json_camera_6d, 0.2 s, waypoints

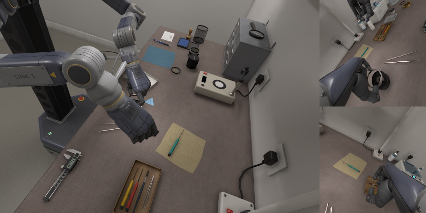R -60 71 504, -9 53 84, 87 45 -19, 13, tips 17 28 106, 18 67 108, 7 44 74, -10 41 66, -22 39 59. L -102 -29 706, -16 65 75, -59 -67 45, 32, tips 15 -15 110, 15 -79 112, 6 -44 65, -10 -42 58, -21 -41 53. Camera 596, 16 -64 -75
{"right": {"position": [-0.060, 0.071, 0.504], "rotation": [0.479, -0.718, 0.505, 0.874, 0.447, -0.194], "gripper": 0.013, "thumb": [0.017, 0.028, 0.106], "index": [0.018, 0.067, 0.108], "middle": [0.007, 0.044, 0.074], "ring": [-0.010, 0.041, 0.066], "little": [-0.022, 0.039, 0.059]}, "left": {"position": [-0.102, -0.029, 0.706], "rotation": [-0.791, 0.371, -0.486, -0.591, -0.668, 0.452], "gripper": 0.032, "thumb": [0.015, -0.015, 0.110], "index": [0.015, -0.079, 0.112], "middle": [0.006, -0.044, 0.065], "ring": [-0.010, -0.042, 0.058], "little": [-0.021, -0.041, 0.053]}}

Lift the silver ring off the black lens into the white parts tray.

{"right": {"position": [-0.061, 0.071, 0.505], "rotation": [0.476, -0.720, 0.505, 0.876, 0.442, -0.195], "gripper": 0.013, "thumb": [0.017, 0.027, 0.106], "index": [0.018, 0.067, 0.108], "middle": [0.007, 0.044, 0.073], "ring": [-0.010, 0.041, 0.065], "little": [-0.021, 0.040, 0.059]}, "left": {"position": [-0.101, -0.046, 0.711], "rotation": [-0.792, 0.373, -0.483, -0.592, -0.662, 0.460], "gripper": 0.017, "thumb": [0.015, -0.018, 0.111], "index": [0.016, -0.077, 0.111], "middle": [0.006, -0.044, 0.065], "ring": [-0.010, -0.043, 0.058], "little": [-0.022, -0.041, 0.053]}}
